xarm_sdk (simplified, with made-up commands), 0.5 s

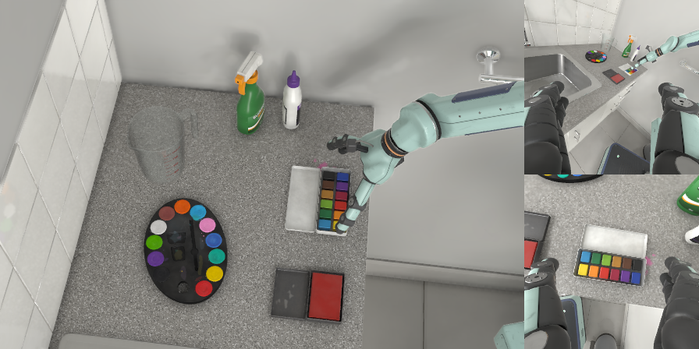R 455 -587 987, 49 -11 -87, -21 -98 1, 152, tips 0 -100 172, 15 98 174, -15 98 174. L 498 64 1181, 25 -90 -35, -85 -38 37, 152, tips 0 92 177, 15 -91 178, -15 -91 178. Camera 797 239 2419, -11 -52 -85, -98 19 1
right.set_servo_cartesian([454.8, -586.6, 987.1, 179.4, -30.0, -11.6])
right.set_gripper_position(850)
right.move_thumb(0.0, -99.9, 172.2)
right.move_index(15.2, 98.2, 173.8)
right.move_middle(-15.2, 98.2, 173.8)
left.set_servo_cartesian([497.9, 64.0, 1180.8, 132.9, -59.3, -23.3])
left.set_gripper_position(850)
left.move_thumb(0.0, 92.1, 176.5)
left.move_index(15.2, -90.6, 178.0)
left.move_middle(-15.2, -90.6, 178.0)

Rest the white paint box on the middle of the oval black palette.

right.set_servo_cartesian([472.2, -588.1, 986.1, 177.1, -30.8, -12.1])
right.move_thumb(0.0, -100.4, 172.0)
right.move_index(15.2, 98.6, 173.6)
right.move_middle(-15.2, 98.6, 173.6)
left.set_servo_cartesian([497.6, 64.3, 1180.9, 132.8, -59.3, -23.3])
